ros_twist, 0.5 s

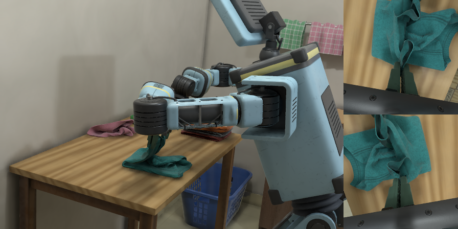R 477 -7 910, 21 20 -96, 98 -1 21, 3. L 470 125 911, 21 -19 -96, -98 -1 -21, 5. Base. Camera -212 1579 1461, 37 -89 -26, -91 -41 8

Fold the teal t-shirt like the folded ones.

right_twist: {linear: {x: -0.056, y: -0.007, z: -0.018}, angular: {x: 0.01, y: -0.13, z: 0.00}}
right_gripper: {position: 0.002}
left_twist: {linear: {x: -0.053, y: -0.003, z: -0.018}, angular: {x: 0.01, y: -0.13, z: 0.00}}
left_gripper: {position: 0.001}
cmd_vel: {linear: {x: -0.001, y: 0.000}, angular: {z: 0.000}}
